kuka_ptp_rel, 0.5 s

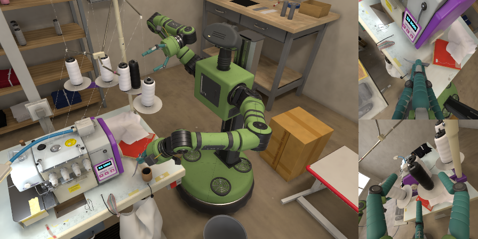R joints 147 42 -83 136 77 -96 -86, 403 -113 1115, 97 0 -26, 0 -100 -2, 92. L joints 110 51 -100 75 125 -60 14, 628 210 901, 42 -58 -70, -23 -81 54, 2. Torso joints 489. Camera 841 795 1621, -42 -63 -65, -83 55 0

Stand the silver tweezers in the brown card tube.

L: PTP_REL {A1 3.98, A2 4.73, A3 -3.52, A4 10.74, A5 -1.91, A6 3.76, A7 31.08}
L: GRIP(0.0)
